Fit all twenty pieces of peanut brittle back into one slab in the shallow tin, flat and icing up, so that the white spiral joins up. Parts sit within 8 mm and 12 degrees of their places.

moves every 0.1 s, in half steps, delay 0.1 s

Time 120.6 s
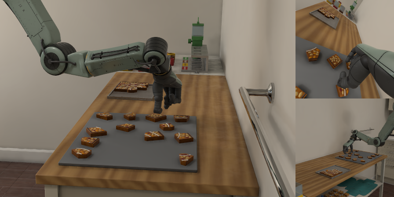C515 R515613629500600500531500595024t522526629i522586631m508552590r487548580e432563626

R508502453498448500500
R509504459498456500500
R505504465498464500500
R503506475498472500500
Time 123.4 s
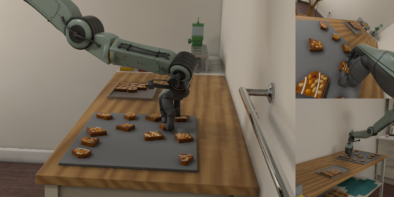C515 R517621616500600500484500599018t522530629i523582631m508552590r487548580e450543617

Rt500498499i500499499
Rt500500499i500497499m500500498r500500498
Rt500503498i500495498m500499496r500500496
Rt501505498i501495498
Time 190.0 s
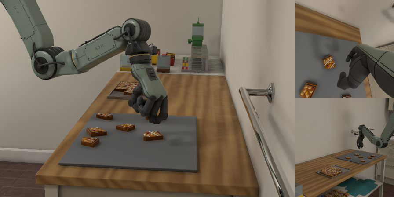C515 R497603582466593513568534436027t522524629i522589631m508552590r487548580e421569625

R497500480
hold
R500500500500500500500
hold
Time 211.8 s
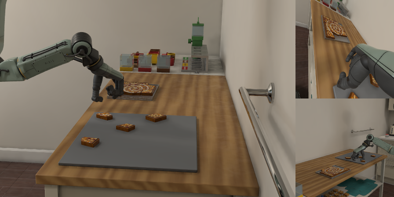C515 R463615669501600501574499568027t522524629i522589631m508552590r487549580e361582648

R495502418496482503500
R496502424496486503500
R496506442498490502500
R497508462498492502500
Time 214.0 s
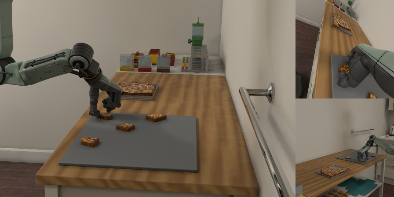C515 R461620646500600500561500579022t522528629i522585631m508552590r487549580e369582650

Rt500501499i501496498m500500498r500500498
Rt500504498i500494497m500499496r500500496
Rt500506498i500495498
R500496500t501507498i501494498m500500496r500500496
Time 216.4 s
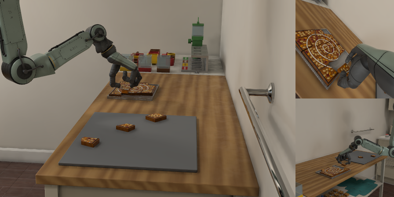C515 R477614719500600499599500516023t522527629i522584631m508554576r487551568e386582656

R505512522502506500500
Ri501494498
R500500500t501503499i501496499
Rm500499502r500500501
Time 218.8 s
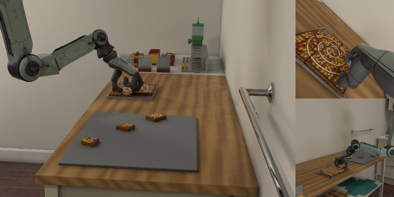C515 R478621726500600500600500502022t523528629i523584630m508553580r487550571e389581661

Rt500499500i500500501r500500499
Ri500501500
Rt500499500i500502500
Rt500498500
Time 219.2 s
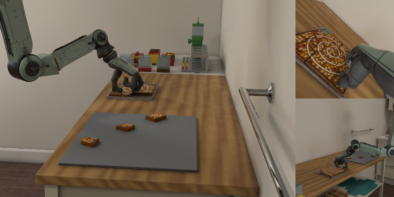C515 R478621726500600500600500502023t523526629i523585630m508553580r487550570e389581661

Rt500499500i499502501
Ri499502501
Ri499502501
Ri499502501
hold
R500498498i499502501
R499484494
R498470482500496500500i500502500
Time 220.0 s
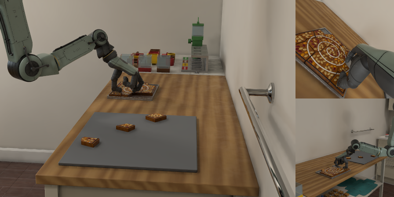C515 R478620725500600500600500502026t523526629i522587631m508553580r487550570e389581661

R494470454500490500500i500500499m500499504r500499504
R490480425500484500500i500499499m500499507r500499506
R485492403500478500500t499500500m500500507r500499506
R484498391500476500500m500500505r500499505
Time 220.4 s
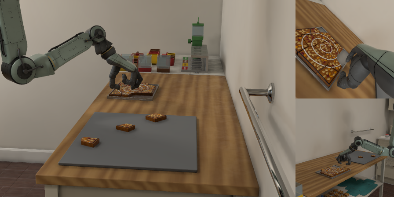C515 R477615713500600500599500512025t523525629i522587631m508552585r487549575e384582655

R484500393500476500500
R485500399500478500500m500500502r500499502
R486500407500480500500r500500501
R485502413498480500500
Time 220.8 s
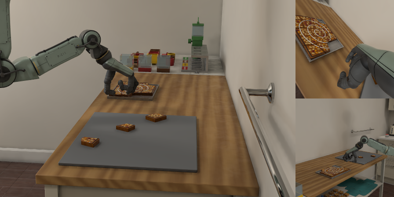C515 R473615690500600501596500529025t522526629i522587631m508552589r487548579e371582645

R487502415498482500500
R487500415498482500500
R487500417498482500500
R487502419498482500500
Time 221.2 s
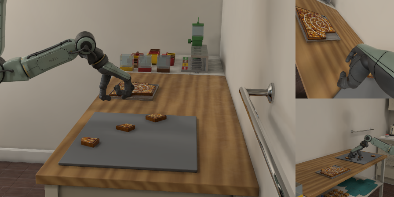C515 R471615671500600501590499543025t522526629i522587631m508552590r487548579e363582646

R488502423498482500500
R491500431498484500500
R493500448498490502500
R496500466498494502500
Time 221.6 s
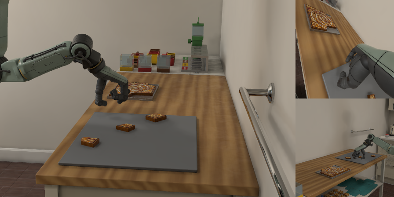C515 R468615655501600501584499554025t522526629i522587631m508552590r487548579e364582650

R498500484
hold
hold
hold
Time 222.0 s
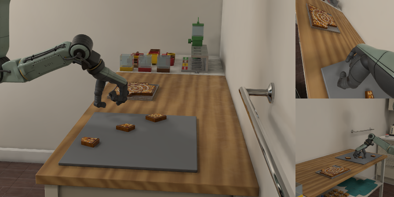C515 R468615652500600500583500556025t522526629i522587631m508552590r487548579e365582650

hold
hold
R500502500e498490500
Re496482501
Re494476501
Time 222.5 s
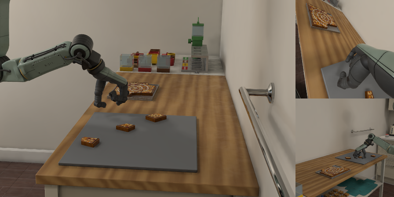C515 R468615652500600500583500556025t522526629i522587631m508552590r487548579e365581650

R500502500e494472501
Re494468501
Re492464501
Re492460501
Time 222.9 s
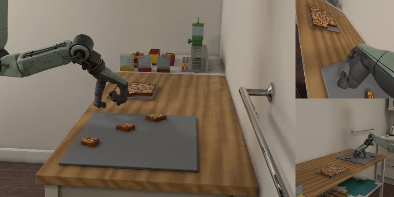C515 R468615652500600500583500556025t522526629i522587631m508552590r487548579e364575650

Re492458501
Re494458501
Re496458501
Re496458501
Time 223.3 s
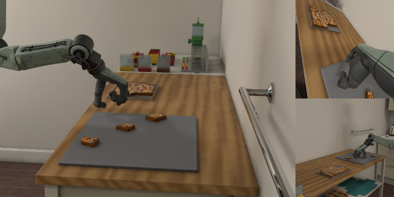C515 R468615652500600500583500556025t522526629i522587631m508552590r487548579e362566651

Re498458500
Re498462500
Re500466500
R500498500e500470500
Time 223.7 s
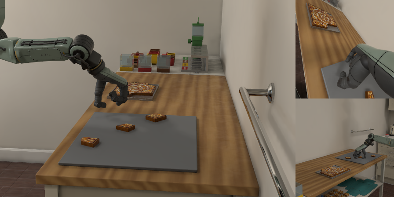C515 R468616652500600500583500556025t522526629i522587631m508552590r487548579e362557651

Re500474500
Re502480500
R500498500
Re500492500
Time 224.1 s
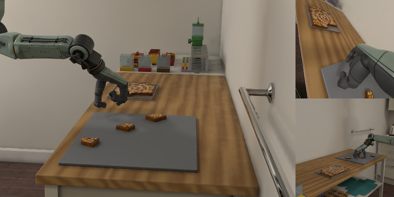C515 R468615652500600500583500556025t522526629i522587631m508552590r487548579e362551651

hold
hold
hold
R498498482500494500500
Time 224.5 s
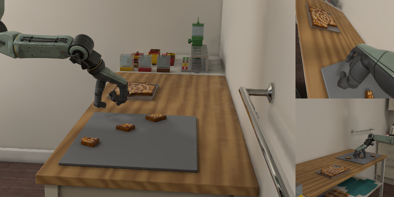C515 R468615652500600500583500556025t522526629i522587631m508552590r487548579e362551651

R495498460500490500500
R492500439500486500500
R488500421500482500500
R486500405500480500500
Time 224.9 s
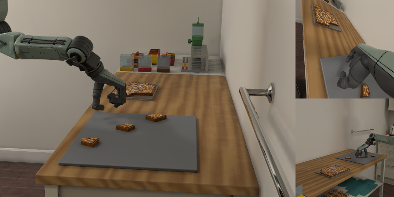C515 R466615642500600500578500563025t522526629i522587631m508552590r487548579e366551651

R484500395498478502500
R483500389498476502500
R483500387498474502500
R483500387498474502500
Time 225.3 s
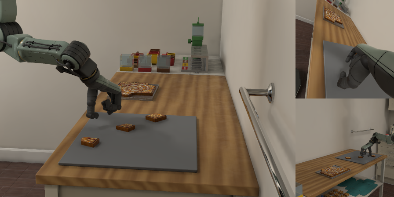C515 R463615615501600500564499577025t522526629i522587631m508552590r487548579e381551643

R483498389498476502500
R483498389498476502500
R484500391498476502500
R486500405498478502500
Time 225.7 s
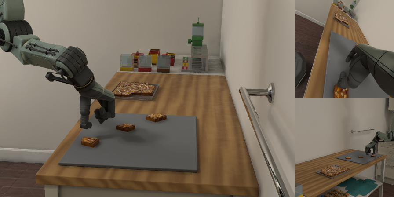C515 R459615594501600501551499586025t522526629i522587631m508552590r487548579e390549631

R490502427498484502500
R493504450498488502500
R494504471498492502500
R498504486
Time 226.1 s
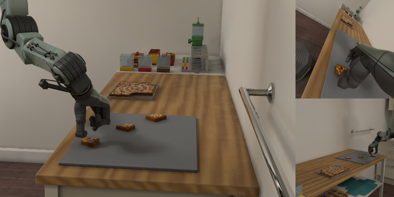C515 R457616580501600501540499592025t522526629i522587631m508552590r487548579e398544617

R499502496
hold
hold
hold
R500508500i500501500
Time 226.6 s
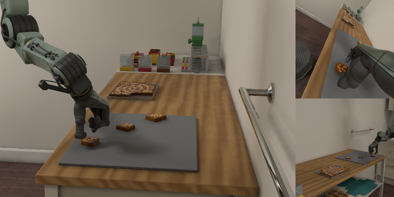C515 R457616579500600500540500592025t522526629i522587631m508552590r487548579e399544616

R500518500
R500520500
R500516500
R500508500
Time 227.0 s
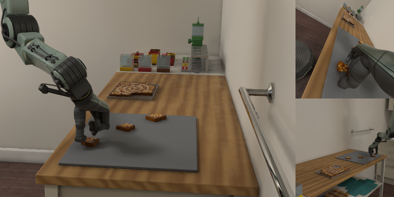C515 R457619578500600500540500592025t522526629i522588631m508552590r487548579e400543615

hold
hold
Rt500502500i500498500
Rt500505500i500495500
hold
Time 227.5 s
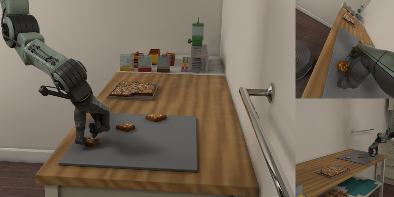C515 R457621578500600500540500592025t522526629i522588631m508552590r487548579e400543615

Ri501495500
Rt500498500i500499500
Rt500500499i500497499m500500499r500500499
Rt501503498i501495498m500500496r500500497
Rt501506498i501493498r500500496
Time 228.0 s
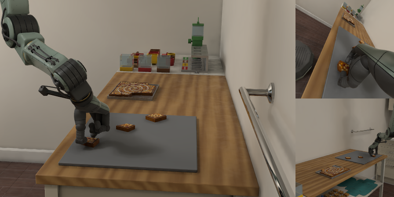C515 R457621578500600500540500592021t522528629i523583631m508552589r487548579e400543615

Rm500500496
R500492500t500506498m500500496r500500497
R500484502m500500496r500500497
R502474512500502500500i501493497m500500496r500500497
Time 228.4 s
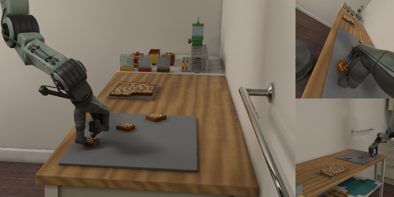C515 R457620578500600500540500592020t523528629i523583631m508552584r487549575e400543615

R506468528500506500500m500500496r500501497
R513476555500516500500m500500496r500501497
R517488583500524500500
R522496604500528500500m500501497r500501497
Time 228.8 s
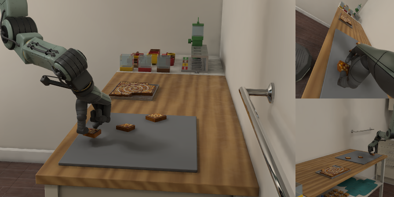C515 R459614585500600500546500589020t523528629i523583631m508552579r487549571e396546622

R525500614500532500500
R528500619502534500500
R528500619502534498500m500501499r500502499
R525500616502534498500
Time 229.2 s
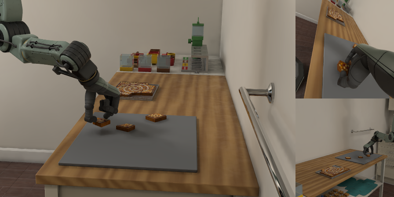C515 R464614609499600499565501576021t523528629i523583631m508553576r487550568e384551640

R525500614502534498500
R524502604502530498500
R521502596502528498500
R520500590501526496500
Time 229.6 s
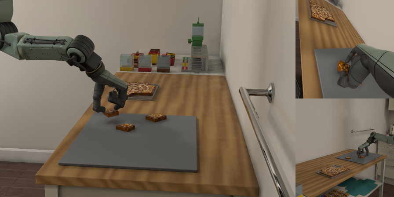C515 R470614636499600500583501555021t523528629i523583631m508554575r487552568e368551650

R519500586499524496500
R519502582500524498500
R521500582502524498500
R521502580502522498500
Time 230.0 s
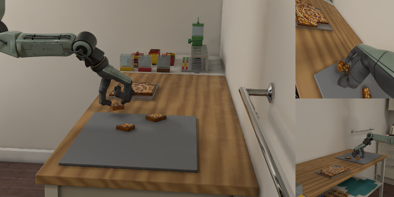C515 R473614653499600499591501541021t523528629i523583631m508554575r487552568e363551649

R519502580502522498500
R519500582502524500500
R519500584502524500500
R521500586500524498500
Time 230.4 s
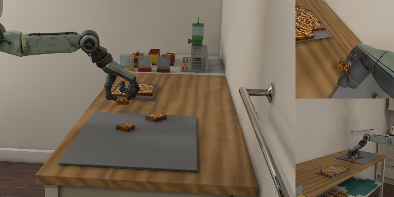C515 R477614671499600500597501524021t523528629i523583631m508554575r487552568e364551646

R522500588500526500500
R522498592502526500500
R523500596502528500500
R524500606502530500500
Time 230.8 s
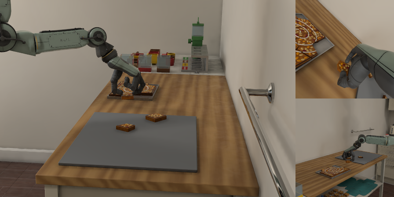C515 R481614691500600499600500504021t523528629i523583631m508554575r487552568e375551647

R525500610502530500500
R521502596502526500500
R516506573500522500500
R510510545500514500500
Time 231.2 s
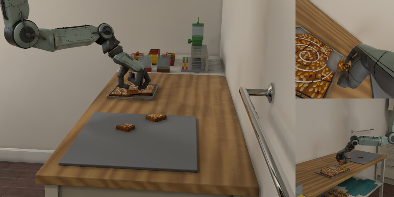C515 R486614713500600500598500482021t523528629i523583631m508554575r487552568e390550659

R505512524502506500500
R501508508
hold
hold
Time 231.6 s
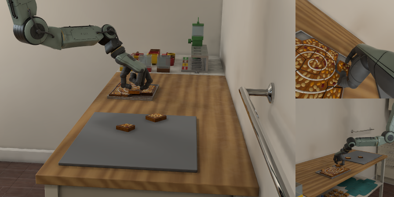C515 R488617720500600500597500476021t523528629i523583631m508554575r487552568e394548665

Rt499506498
hold
hold
R500506500500502500500
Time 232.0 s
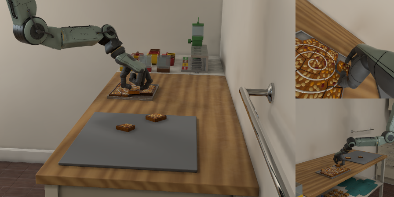C515 R488617720500600500597500476021t522528629i523583631m508554575r487552568e394548665

R500510500
R500510500500502500500
R500508500
R500506502
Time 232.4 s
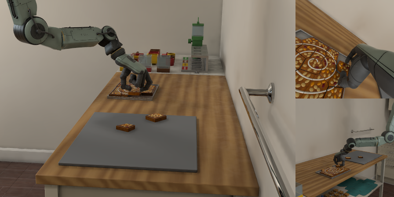C515 R488618720500600500597500475021t522528629i523583631m508554575r487552568e395548665

R499502504
R499502506
R499504506
R498508502
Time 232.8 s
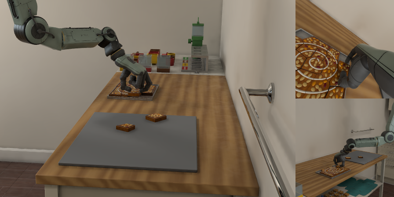C515 R487620721500600500597500474021t522528629i523583631m508554575r487552568e395548666

R500510498
R500508498
hold
hold
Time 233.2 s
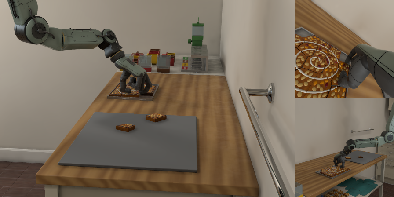C515 R487621721500600500597500474021t522528629i523583631m508554575r487552568e395548666

hold
Rt500503499i501496499
Rt499500500i500499500
Rt500499500i500501500
hold
Rt501498500i500502500
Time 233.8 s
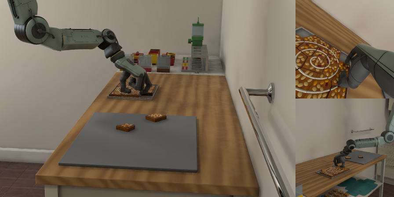C515 R487621721500600500597500474021t522528629i523583631m508554575r487552568e395548666

Rt501499500i500502500m500499506r500498505
Rm500497509r500497508
Ri500501499m500499510r500497508
Rm500500507r500499506
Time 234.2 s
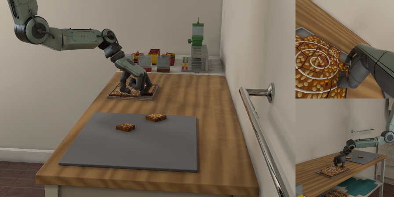C515 R487621721500600500597500474023t522527629i523585631m508552582r487549574e395548666

Rm500501505r500499504
Rt500501499r500500503
R501490496t499497499i499503500
R504472487500502500500t499496500i499504500r500500501
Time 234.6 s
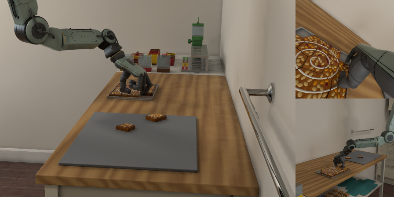C515 R487621721500600500597500474023t523527629i523585630m508553588r487548579e395548666

R509468464500508500500i499504500m500500501
R515478433500514500500
R524490406500518502500
R530496387500522500500
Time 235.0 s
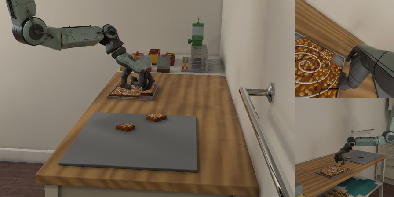C515 R490615710500600500594500467029t522523629i522590630m508553590r487548580e393549661

R532500377498524500500
R530500377498524500500
R532498377498524498500
R532502375498526498500
